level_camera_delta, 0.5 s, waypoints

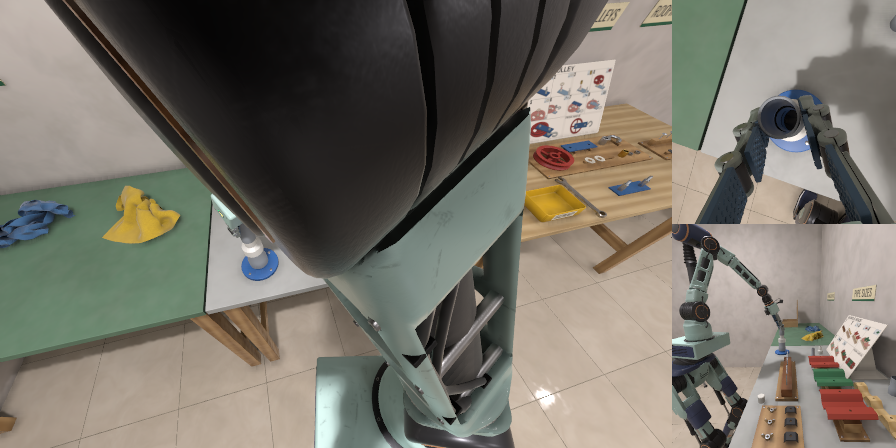R -227 499 396, -31 90 30, 71 0 71, 31. Base. Camera 691, 0 78 63, 100 0 0

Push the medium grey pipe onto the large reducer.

R501514499500500500469
